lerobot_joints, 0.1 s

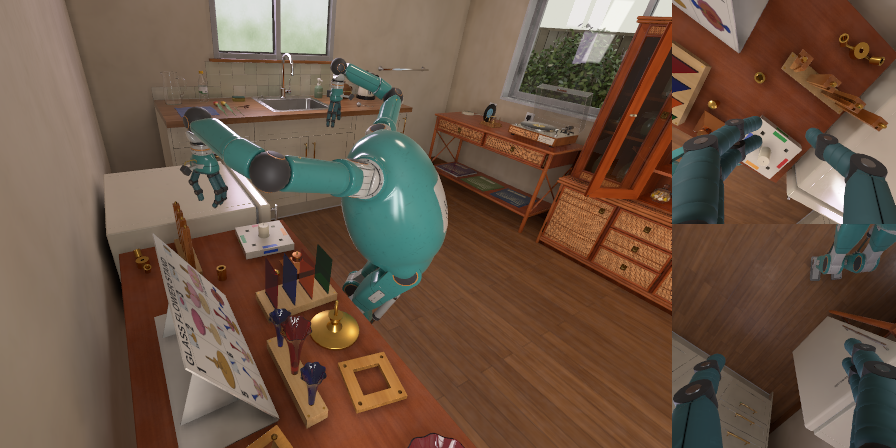R joints 101 119 -45 115 123 -111 -58, 324 -414 330, 0 0 -100, 0 100 0, 126, tips 0 -75 146, 12 74 147, -12 74 147. L joints 118 93 -79 96 -72 99 21, 488 381 246, -1 -1 -100, 98 -18 -1, 48, tips 0 33 146, 12 -32 147, -12 -32 147. Torso joints 406. Base. Camera -101 1186 737, 20 -84 -51, -96 -27 8
{"right_j1.pos": 100.8, "right_j2.pos": 118.8, "right_j3.pos": -45.2, "right_j4.pos": 114.8, "right_j5.pos": 122.9, "right_j6.pos": -110.7, "right_j7.pos": -58.0, "right_grip.pos": 100, "right_thumb_x.pos": 0.0, "right_thumb_y.pos": -74.9, "right_thumb_z.pos": 145.6, "right_index_x.pos": 11.5, "right_index_y.pos": 73.7, "right_index_z.pos": 146.7, "right_middle_x.pos": -11.5, "right_middle_y.pos": 73.7, "right_middle_z.pos": 146.7, "left_j1.pos": 118.4, "left_j2.pos": 92.6, "left_j3.pos": -79.0, "left_j4.pos": 95.6, "left_j5.pos": -72.1, "left_j6.pos": 98.7, "left_j7.pos": 20.7, "left_grip.pos": 38, "left_thumb_x.pos": 0.0, "left_thumb_y.pos": 32.9, "left_thumb_z.pos": 146.0, "left_index_x.pos": 11.5, "left_index_y.pos": -31.8, "left_index_z.pos": 147.2, "left_middle_x.pos": -11.5, "left_middle_y.pos": -31.8, "left_middle_z.pos": 146.8, "t1.pos": 405.6, "forward.pos": 0.0, "left.pos": 0.0, "turn_left.pos": 0.0}

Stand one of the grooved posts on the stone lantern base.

{"right_j1.pos": 100.9, "right_j2.pos": 118.7, "right_j3.pos": -45.1, "right_j4.pos": 114.7, "right_j5.pos": 122.9, "right_j6.pos": -110.8, "right_j7.pos": -58.0, "right_grip.pos": 100, "right_thumb_x.pos": 0.0, "right_thumb_y.pos": -74.9, "right_thumb_z.pos": 145.6, "right_index_x.pos": 11.5, "right_index_y.pos": 73.6, "right_index_z.pos": 146.8, "right_middle_x.pos": -11.5, "right_middle_y.pos": 73.6, "right_middle_z.pos": 146.8, "left_j1.pos": 117.0, "left_j2.pos": 91.5, "left_j3.pos": -80.8, "left_j4.pos": 84.7, "left_j5.pos": -74.6, "left_j6.pos": 98.4, "left_j7.pos": 16.7, "left_grip.pos": 38, "left_thumb_x.pos": 0.0, "left_thumb_y.pos": 32.7, "left_thumb_z.pos": 146.0, "left_index_x.pos": 11.5, "left_index_y.pos": -31.8, "left_index_z.pos": 147.2, "left_middle_x.pos": -11.5, "left_middle_y.pos": -32.0, "left_middle_z.pos": 146.7, "t1.pos": 405.3, "forward.pos": -0.1, "left.pos": 0.1, "turn_left.pos": 0.0}
